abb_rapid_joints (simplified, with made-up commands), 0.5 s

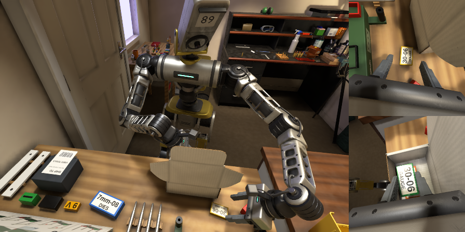R joints 52 2 -46 90 67 -91 146, 414 118 115, -11 61 -79, 98 17 0, 39. L joints 67 44 -60 56 -73 93 -91, 528 272 73, -11 -60 -79, -98 18 0, 64. Torso joints 381. Base. Camera 826 149 641, -76 -21 -61, -28 96 2
T_ROB_R: MoveAbsJ [51.7,1.5,-46.4,89.7,67.3,-91.3,145.7], v10, fine, tool0;
T_ROB_R: g_MoveTo 39.3;
T_ROB_L: MoveAbsJ [67.4,44.0,-60.5,56.0,-72.9,93.2,-91.3], v10, fine, tool0;
T_ROB_L: g_MoveTo 63.8;
Set_torso [380.8];
Set_base [0.0,0.0,0.0];

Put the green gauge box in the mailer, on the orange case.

T_ROB_R: MoveAbsJ [49.3,2.4,-47.3,89.3,66.1,-89.3,143.6], v50, fine, tool0;
T_ROB_R: g_MoveTo 36.6;
T_ROB_L: MoveAbsJ [65.1,43.7,-60.7,57.3,-73.2,90.7,-91.4], v50, fine, tool0;
